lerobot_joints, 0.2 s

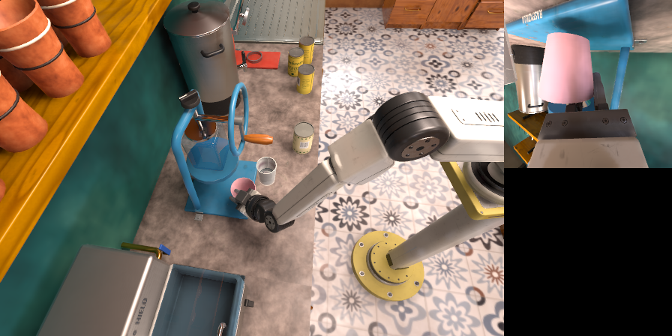R joints -3 67 86 68 -45 -42, 708 -96 873, 59 -63 -51, 64 75 -19, 14. Camera 630 240 1566, 3 -52 -85, -99 8 -8
{"j1.pos": -2.6, "j2.pos": 66.6, "j3.pos": 85.8, "j4.pos": 68.2, "j5.pos": -44.7, "j6.pos": -42.4, "grip.pos": 21}

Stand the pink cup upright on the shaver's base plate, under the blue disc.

{"j1.pos": -0.3, "j2.pos": 69.6, "j3.pos": 79.5, "j4.pos": 69.0, "j5.pos": -42.5, "j6.pos": -46.2, "grip.pos": 15}
